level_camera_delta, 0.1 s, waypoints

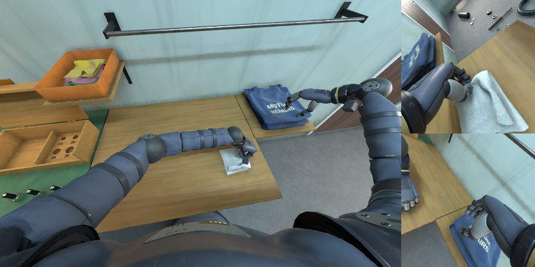R 417 431 434, -17 98 10, -68 -19 70, 37, tips 15 21 125, 21 72 126, 4 72 125, -12 73 122, -28 76 109. L 222 637 306, -7 100 -1, -98 -7 -21, 2, tips 15 -43 121, 21 -59 124, 4 -61 124, -13 -59 122, -27 -60 110. Base. Head -3 54. Camera 1453, 0 81 58, 100 0 0

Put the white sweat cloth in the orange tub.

R500500501500499500500t500500501i500499500r500500500l500501500 L498501500500502500498t501493498i499508498m501503500r500503500l499501500 B500500500 E500500
